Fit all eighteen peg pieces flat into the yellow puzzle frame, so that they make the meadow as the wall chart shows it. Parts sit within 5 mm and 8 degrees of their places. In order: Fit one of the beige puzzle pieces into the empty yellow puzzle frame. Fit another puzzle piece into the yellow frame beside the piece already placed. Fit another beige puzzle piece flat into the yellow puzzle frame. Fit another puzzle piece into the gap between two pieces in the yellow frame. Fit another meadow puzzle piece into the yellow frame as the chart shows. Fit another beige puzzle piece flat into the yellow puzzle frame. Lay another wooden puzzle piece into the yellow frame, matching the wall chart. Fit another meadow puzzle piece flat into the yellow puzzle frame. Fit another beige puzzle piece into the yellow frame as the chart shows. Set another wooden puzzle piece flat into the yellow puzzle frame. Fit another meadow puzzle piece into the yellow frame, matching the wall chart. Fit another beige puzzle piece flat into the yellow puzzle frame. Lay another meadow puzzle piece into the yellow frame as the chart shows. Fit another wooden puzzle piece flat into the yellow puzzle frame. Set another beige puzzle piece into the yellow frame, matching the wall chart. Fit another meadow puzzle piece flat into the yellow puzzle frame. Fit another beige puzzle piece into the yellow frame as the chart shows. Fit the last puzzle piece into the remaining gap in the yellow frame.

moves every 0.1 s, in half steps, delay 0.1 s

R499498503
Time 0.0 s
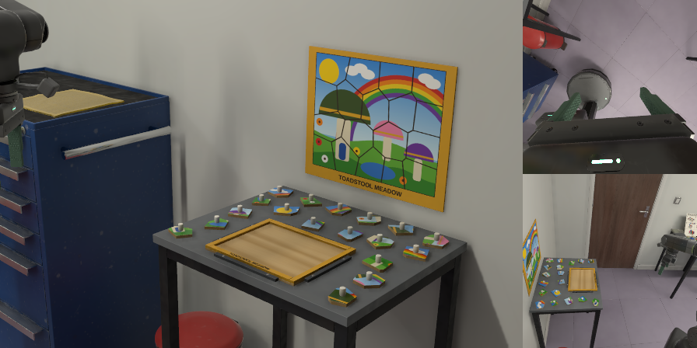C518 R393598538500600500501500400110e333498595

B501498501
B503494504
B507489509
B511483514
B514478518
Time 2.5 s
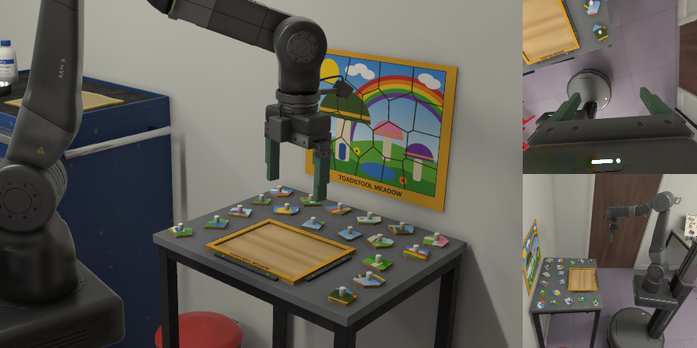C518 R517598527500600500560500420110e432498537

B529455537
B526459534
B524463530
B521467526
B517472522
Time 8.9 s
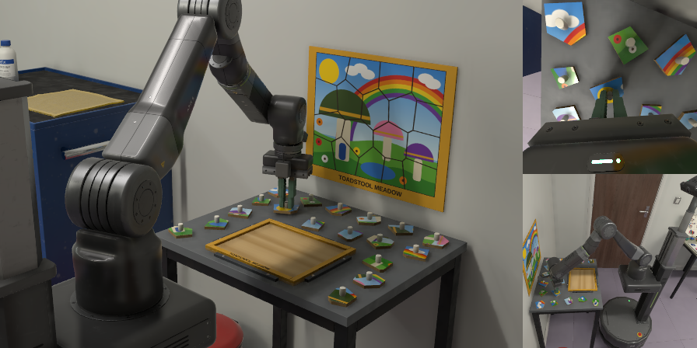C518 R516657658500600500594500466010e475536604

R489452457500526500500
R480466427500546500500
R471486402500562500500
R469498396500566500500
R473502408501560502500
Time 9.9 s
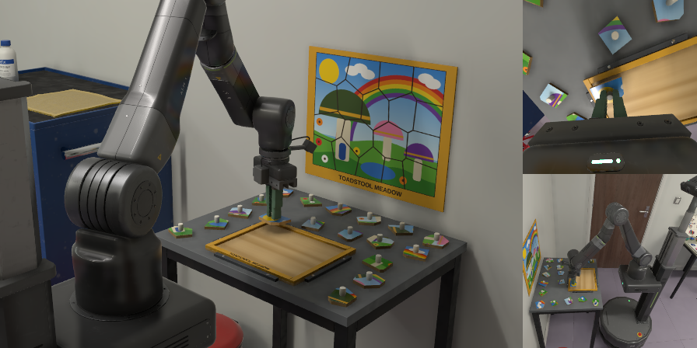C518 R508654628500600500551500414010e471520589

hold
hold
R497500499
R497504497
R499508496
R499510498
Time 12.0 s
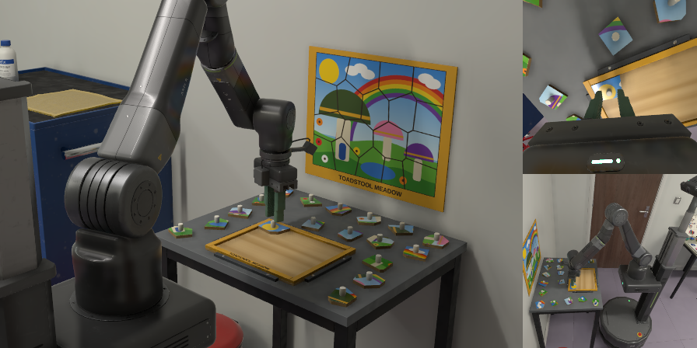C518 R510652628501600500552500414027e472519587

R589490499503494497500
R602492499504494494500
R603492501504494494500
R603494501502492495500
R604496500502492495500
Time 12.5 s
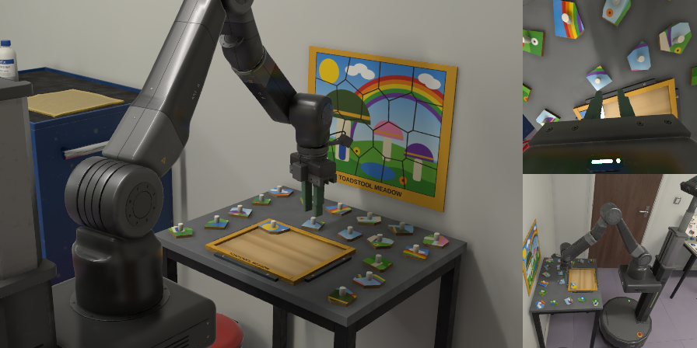C518 R532649629504600503556501417027e482523586

R604498500504494494500
R603500501504494494500
R602502499504494494500
R602504499504494494500
R596504499502494495500
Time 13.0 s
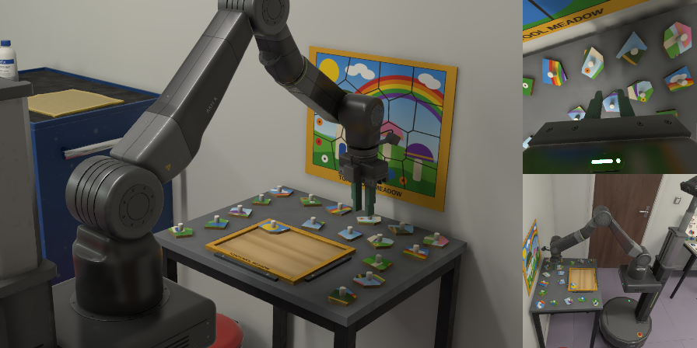C518 R561650630507600507561501421027e497533586

R584506502502494495500
R558512500
R532518499503498497500
R513512500
R502504499
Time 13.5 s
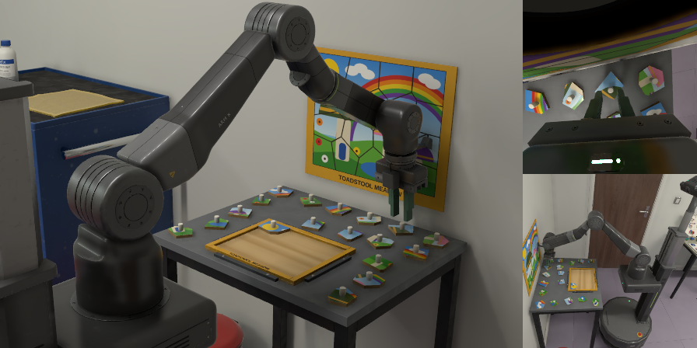C518 R581653630510599509564500423027e508543586

hold
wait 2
R498498501
R496498501
R496498501
hold
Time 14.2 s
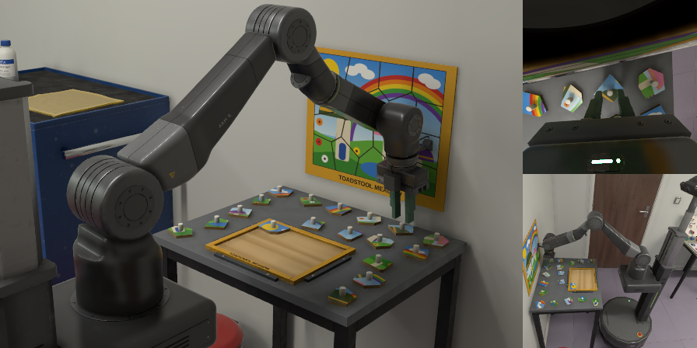C518 R581654631511599510564500424027e508544586

hold
R498510501
R498520501
R499522498
R499514498
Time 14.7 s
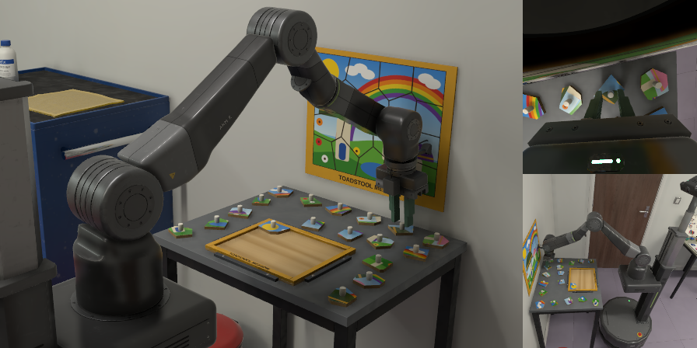C518 R581657631511599510564500424027e509546587

R499508498
R497504499498500501473
hold
hold
hold
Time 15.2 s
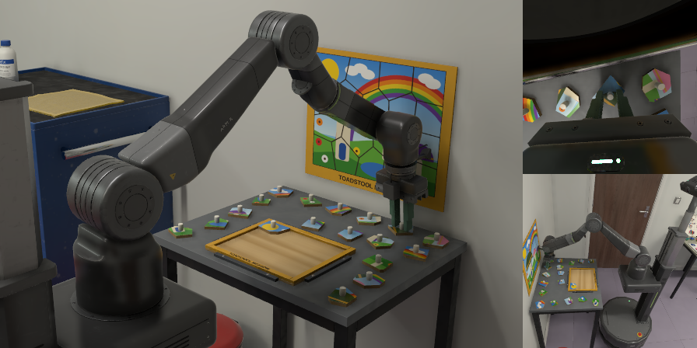C518 R581659631510599509564500424013e509547588

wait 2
R500496500
R500482500
R496468499
R478454497501494497500
R456452495500488500500
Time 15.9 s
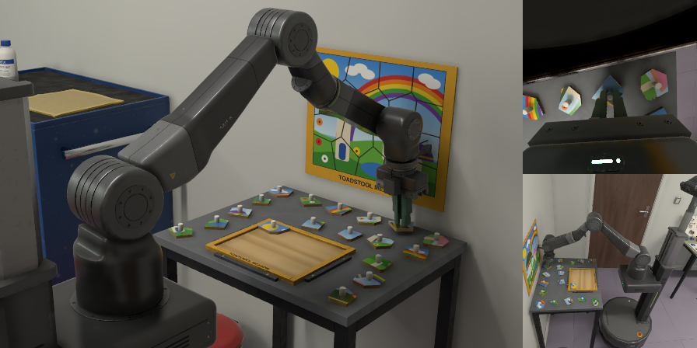C518 R581655631510599509564500424010e508545587

R424464491500478500500
R400484489500470500500
R385490489500464500500
R381492488498464501500
R380494486498464501500
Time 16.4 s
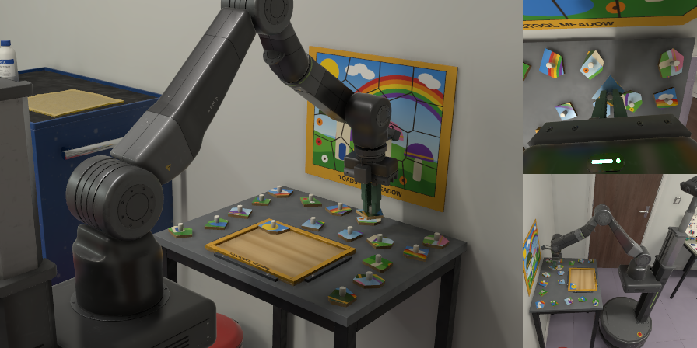C518 R556648628509599512582500443010e492526583

R380496486501464502500
R382498485501464502500
R383502487500464500500
R381504488500462500500
R383504487499464503500
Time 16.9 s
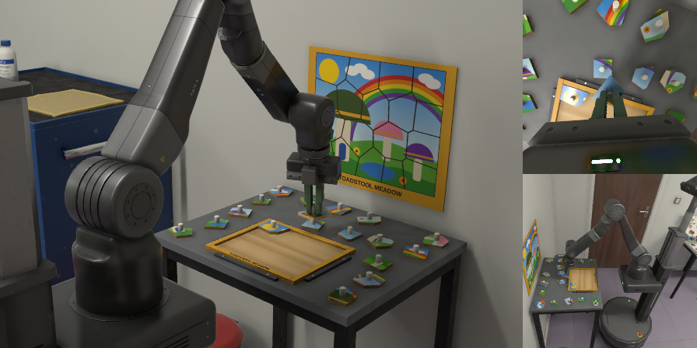C518 R527647625505599514596499471010e479517580

R391504487499468503500
R404506488500470500500
R433508490500478500500
R460512495501488502500
R482524498
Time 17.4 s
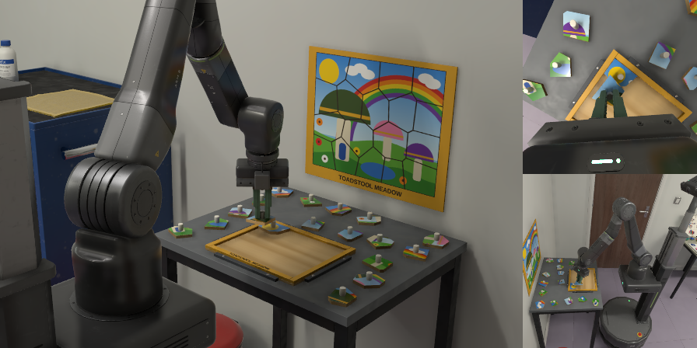C518 R500649622501599514600499500010e466512579

R495532498
R499520498
R499506498500500500500
hold
hold
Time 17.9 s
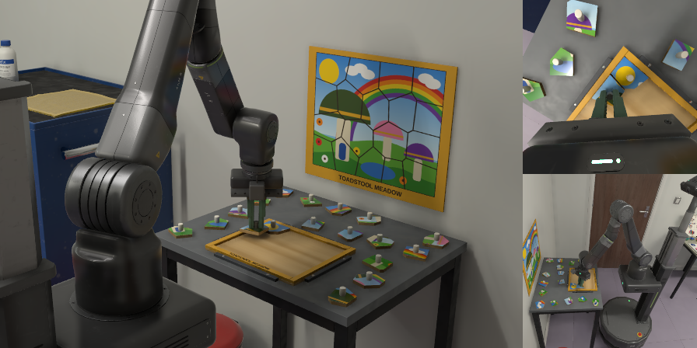C518 R498655621500599514600500502010e467514583

hold
hold
R501498497
hold
R501498497
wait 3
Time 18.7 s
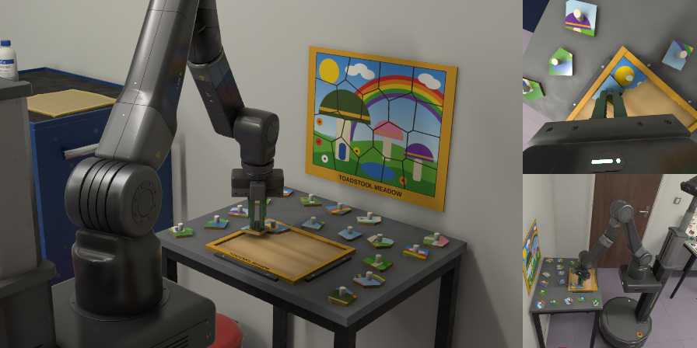C518 R498655621500599514600500502010e467515583

R499500498
R499504498
R499508496
R499510498
R498508501
R499504504
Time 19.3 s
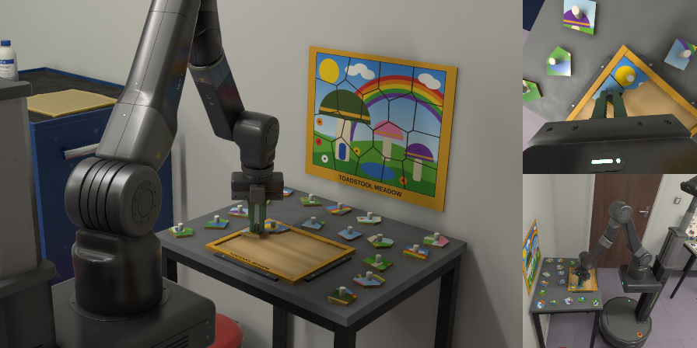C518 R498657621500599514600500502010e468516584

R499502503
R499502498500500500517
hold
hold
hold
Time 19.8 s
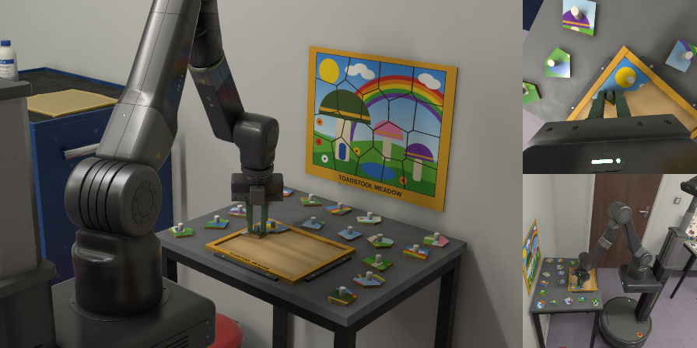C518 R498657622500599514600500502027e468516585

R499496498
R499480498
R501464502
R509466512500504500500
R519478529500510500500
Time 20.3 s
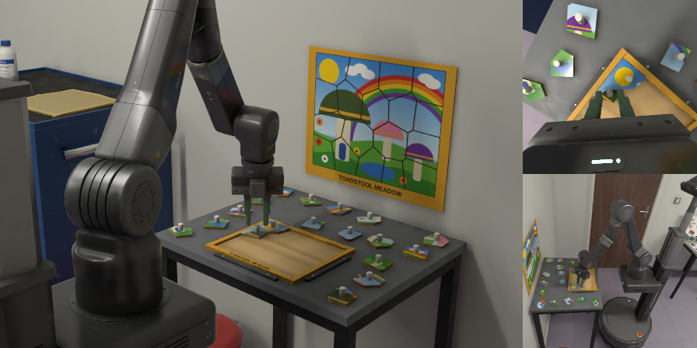C518 R499653622500599514600500501027e467514583

R537488555500520500500
R549490576500526500500
R554492585502528499500
R557494586502530499500
R557496588500532500500
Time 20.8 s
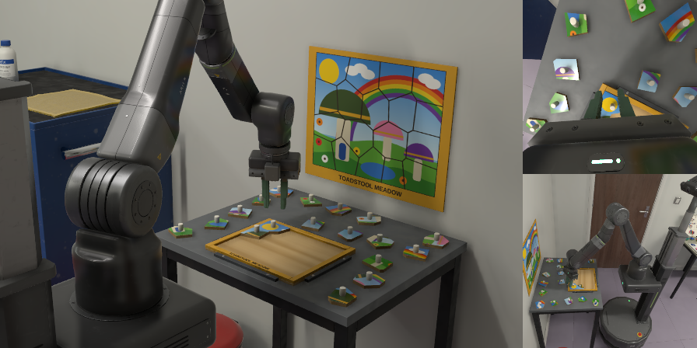C518 R512650643503599514597500477027e471521590

R559498587500530500500
R557500588502530499500
R557502586502530499500
R552504579502528499500
R546506568502524499500
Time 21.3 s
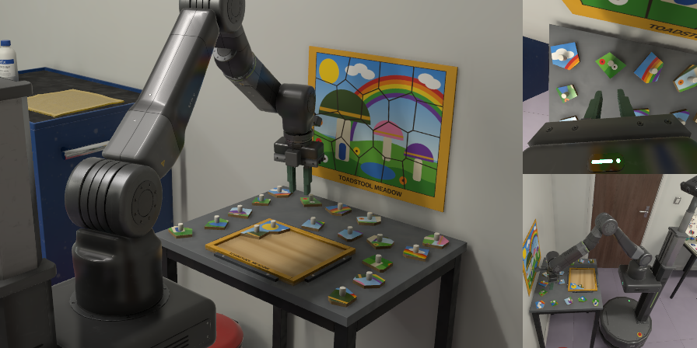C518 R526650665506599512588500453027e476533600

R532512548501516497500
R519518529499510498500
R509512512
R503504501
hold
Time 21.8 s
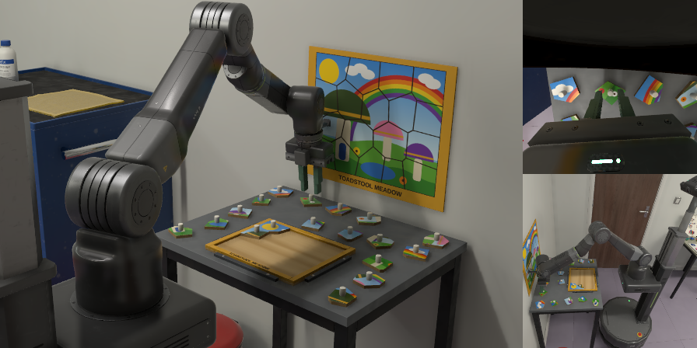C518 R532654675508599511582499443027e480544608

hold
R499510498
R499520498503500501500
R499522498
R501514496
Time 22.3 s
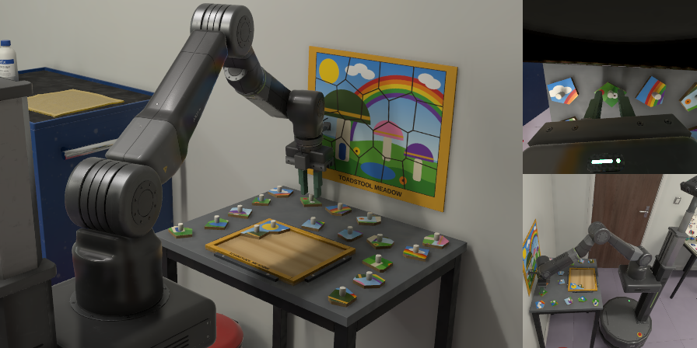C518 R532657675508599512582500443027e480545608

R499508496
R499504498500500500473
hold
hold
hold
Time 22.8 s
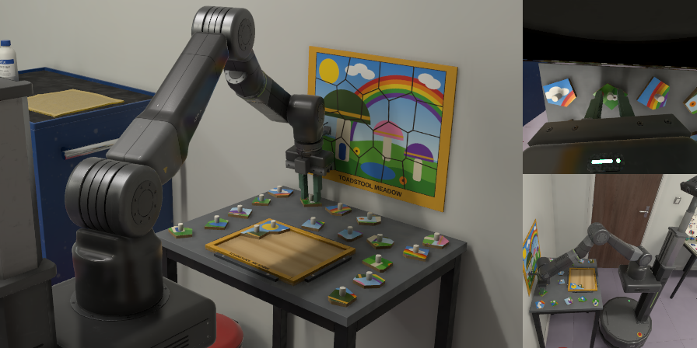C518 R532659675508599512582500443015e481547609

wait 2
R499496498
R499482498
R498466494500502500500
R489454481500506500500
R474452463500512500500
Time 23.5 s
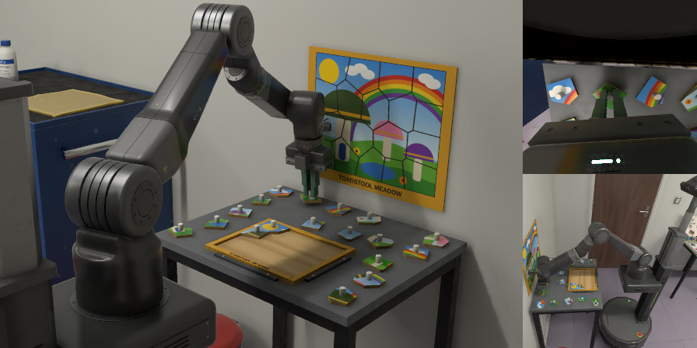C518 R532655675508599512582500442010e480545608

R456464437500522500500
R441482415500532500500
R434492405500534500500
R430494402498536501500
R431494399498536501500
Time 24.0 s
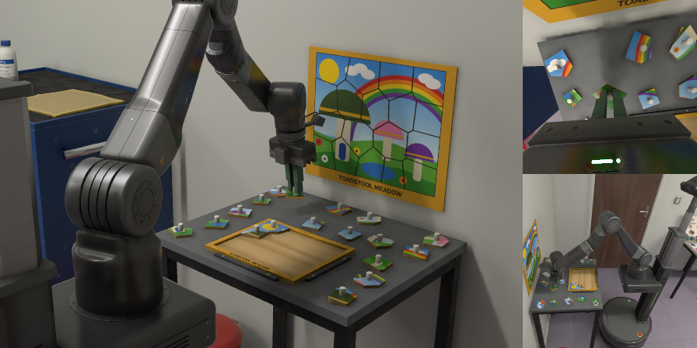C518 R520648657511599510567501426010e472527597

R431496399500536500500
R431498399500536500500
R430502400498536501500
R430504402498536501500
R433506403501536502500
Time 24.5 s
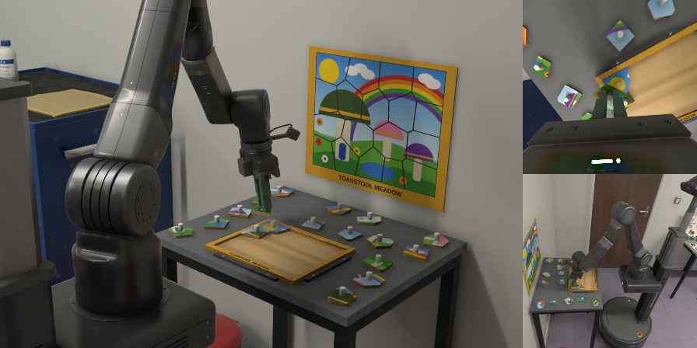C518 R501647630513599506538500407010e461514584

R437506408501534502500
R443506419500530500500
R460508442500520500500
R477512466498512501500
R490522484
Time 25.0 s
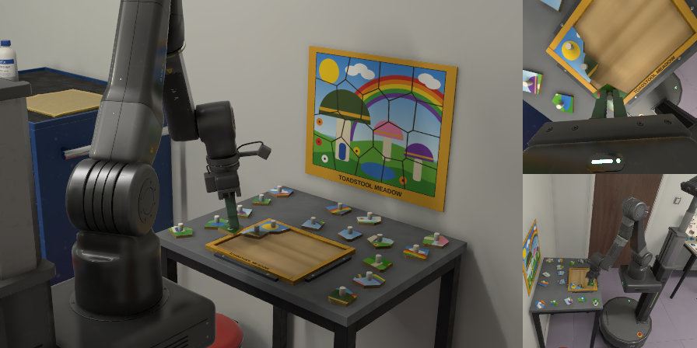C518 R485649607514599502510501401010e454508577

R496532495
R499524498
R500508500503500501500
R499498498
hold
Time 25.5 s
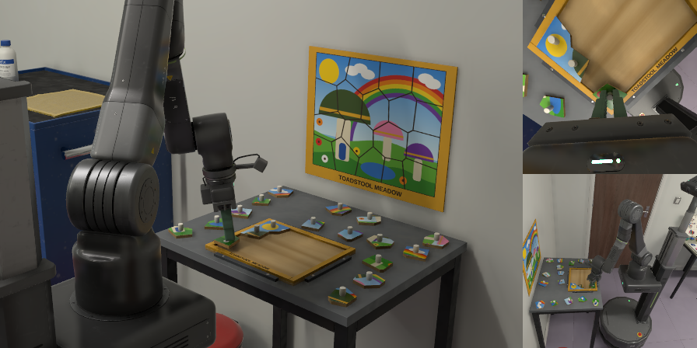C518 R484655606514599501508500400010e455511582

hold
hold
R499500498
R499504498499498498500
R499508498
R497508499500500500500
